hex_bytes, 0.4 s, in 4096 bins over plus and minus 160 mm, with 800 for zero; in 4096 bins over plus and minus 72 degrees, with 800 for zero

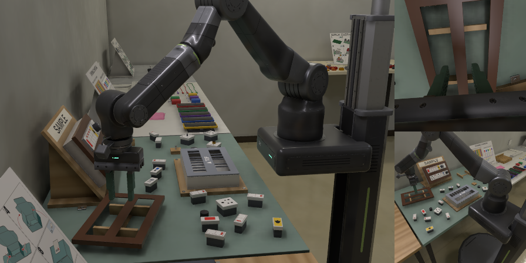R -190 457 979, 0 100 0, -99 0 13, 38. Base. Camera 544, 0 29 96, 100 1 0

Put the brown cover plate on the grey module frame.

7FC7FFA08800800800A84800800800
